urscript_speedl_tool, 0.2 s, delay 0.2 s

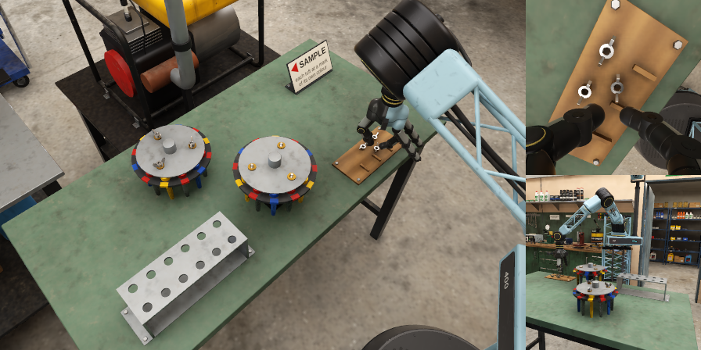R 354 969 841, 0 100 0, 94 0 -35, 15, tips 0 -22 176, 30 122 160, 0 17 178, -30 122 159. Base. Camera 1036, 0 80 59, 100 0 0

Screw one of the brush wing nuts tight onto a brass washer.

speedl(in_tool([-0.002, -0.001, 0.000, 0.00, -0.02, 0.01]), a=5)
rq_move(234)
set_thumb([0.000, -0.009, 0.002])
set_index([0.000, 0.000, 0.001])
set_middle([0.000, -0.004, 0.005])
set_ring([0.000, -0.006, 0.005])
set_base([0.000, 0.000, 0.00])
